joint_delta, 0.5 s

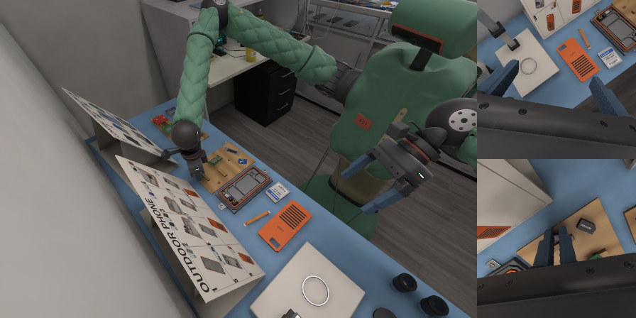R joints -48 133 38 108 112 -65 64, 742 -323 844, 0 0 -100, -35 -94 0, 10. L joints 103 53 -69 142 -100 85 -139, 553 114 1067, 62 -27 -73, -65 -70 -30, 110. Torso joints 460. Base. Camera 914 156 1483, -40 -52 -75, -77 64 -4

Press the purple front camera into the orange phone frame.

R512507517502516480456499
